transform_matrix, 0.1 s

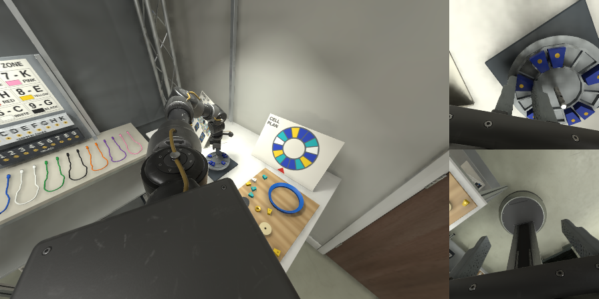R 304 -88 332, 0 0 -100, 0 -100 0, 110. L 324 760 69, 4 7 -100, -42 -91 -8, 24. Base. Head 67 41. Camera 83 78 719, 29 69 -66, 92 -39 0
right matrix: 1.000 -0.002 0.001 0.304 -0.002 -1.000 0.000 -0.088 0.001 0.000 -1.000 0.332; gripper: 0.110
left matrix: 0.908 -0.416 0.038 0.324 -0.418 -0.906 0.071 0.760 0.005 -0.081 -0.997 0.069; gripper: 0.024
base: 0.000 0.000 0.000
head: 1.170 0.718

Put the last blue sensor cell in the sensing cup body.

right matrix: 1.000 -0.001 0.001 0.304 -0.001 -1.000 0.000 -0.088 0.001 0.000 -1.000 0.332
left matrix: 0.909 -0.418 0.005 0.324 -0.418 -0.909 0.003 0.760 0.004 -0.005 -1.000 0.066; gripper: 0.016
